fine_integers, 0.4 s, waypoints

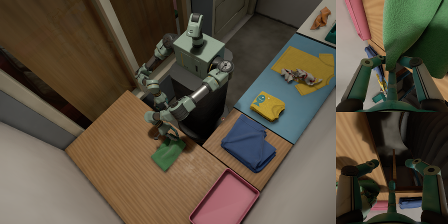R 354 -70 859, 3 26 -96, -82 55 13, 67, tips 0 -42 147, 36 21 147, -36 21 147. L 488 161 848, -7 82 -57, 46 -49 -74, 3, tips 0 10 147, 5 -10 143, -7 -3 147. Base. Camera 736 606 2204, -24 -41 -88, -67 73 -16
35423,-7047,85922,-13839,26365,3337,6735,0,-4156,14654,3622,2113,14699,-3594,2080,14706,48797,16065,84756,-21167,-5565,-2011,324,0,1006,14686,496,-980,14312,-706,-337,14688,0,0,0

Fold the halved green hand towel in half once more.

35422,-7059,85923,-13839,26364,3335,6740,0,-4183,14677,3610,2115,14706,-3579,2060,14706,49643,15899,86545,-21700,-5680,-1895,2919,0,-1787,12791,-1670,975,12211,2612,1497,11605,-20,-3,-1
